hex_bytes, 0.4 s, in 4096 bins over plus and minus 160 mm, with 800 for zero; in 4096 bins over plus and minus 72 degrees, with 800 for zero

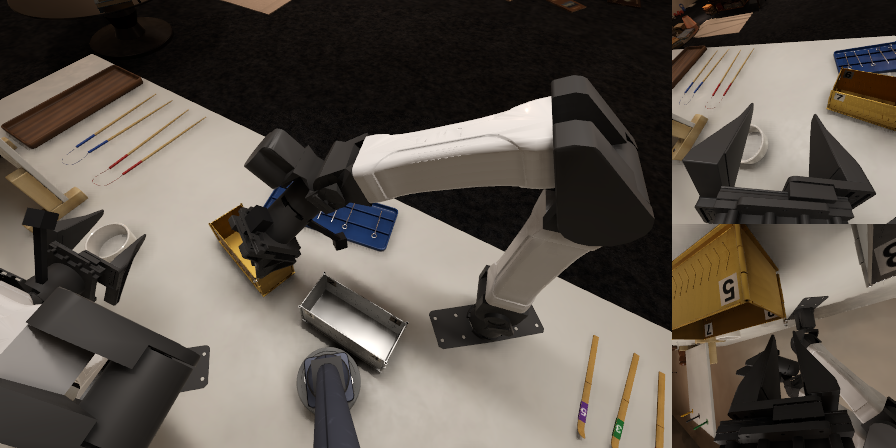R -129 492 239, -69 63 -35, 45 0 -89, 23. L -360 444 289, 21 43 88, 85 37 -38, 75. Camera 1394, 0 83 55, 100 0 0

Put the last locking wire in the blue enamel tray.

7F08188477FC7F67E1B18800800800800800800000
